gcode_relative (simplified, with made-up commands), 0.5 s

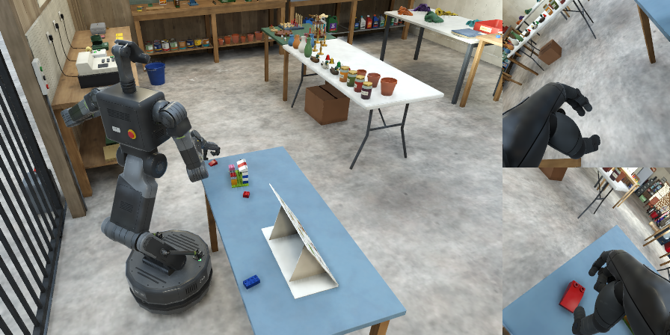R 407 -107 50, 7 -3 -100, 92 -39 8, 37, tips 15 11 112, 15 82 113, 6 43 74, -10 40 66, -22 39 60. L 361 340 172, 0 0 -100, -91 42 0, 41, tips 15 -19 124, 24 -74 125, 6 -75 125, -10 -40 66, -21 -39 60. Base. Camera -1116 -1297 1260, 71 43 -56, 50 -87 -3

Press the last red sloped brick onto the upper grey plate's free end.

T1 G91 G1 X0.6 Y-1.2 Z-6.7 A-0.3 B-0.4 C-1.5 S36.5
T2 G91 G1 X0.3 Y-0.3 Z0.0 A0.0 B0.0 C0.0 S41.0
